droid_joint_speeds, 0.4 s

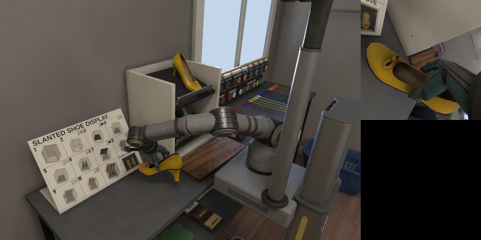R joints -79 63 -53 71 16 92 103, 379 267 121, -26 -8 -96, 23 -97 2, 49, tips 13 10 105, 20 72 105, 6 70 105. Torso joints 573. Base. Camera -243 882 773, 58 -68 -45, -75 -66 2

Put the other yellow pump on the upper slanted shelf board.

[-0.19, -0.39, -0.19, -0.05, -0.52, 0.09, -0.72, 0.58, 0.002, -0.002, 0.000, 0.000, 0.000, 0.000, 0.000, 0.000, 0.000, -0.003, 0.000, 0.000, 0.000]
